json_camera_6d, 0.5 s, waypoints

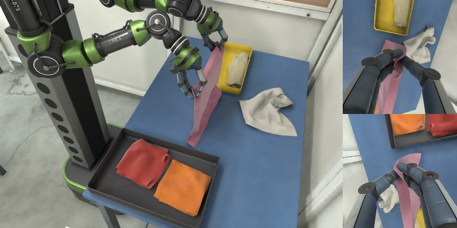R 74 -67 881, 23 86 46, -84 -7 54, 0, tips 0 -6 145, 12 3 146, -12 4 148. L 177 -256 1045, 39 53 75, 90 -6 -42, 0, tips 0 5 146, 12 -2 147, -12 -3 147. Base. Camera 892, 0 -66 -75
{"right": {"position": [0.074, -0.067, 0.881], "rotation": [-0.489, 0.512, -0.706, -0.842, -0.067, 0.535], "gripper": 0.000, "thumb": [0.000, -0.006, 0.145], "index": [0.012, 0.003, 0.146], "middle": [-0.012, 0.004, 0.148]}, "left": {"position": [0.177, -0.256, 1.045], "rotation": [0.183, -0.846, 0.501, 0.904, -0.056, -0.424], "gripper": 0.000, "thumb": [0.000, 0.005, 0.146], "index": [0.012, -0.002, 0.147], "middle": [-0.012, -0.003, 0.147]}, "base": [0.000, 0.000, 0.000]}

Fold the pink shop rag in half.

{"right": {"position": [0.029, -0.056, 0.921], "rotation": [-0.483, 0.513, -0.709, -0.852, -0.089, 0.516], "gripper": 0.000, "thumb": [0.000, 0.017, 0.132], "index": [0.012, -0.015, 0.137], "middle": [-0.012, -0.017, 0.136]}, "left": {"position": [0.132, -0.247, 1.086], "rotation": [0.189, -0.845, 0.499, 0.915, -0.033, -0.403], "gripper": 0.000, "thumb": [0.000, -0.019, 0.131], "index": [0.012, 0.017, 0.136], "middle": [-0.012, 0.017, 0.137]}, "base": [0.000, 0.000, 0.000]}
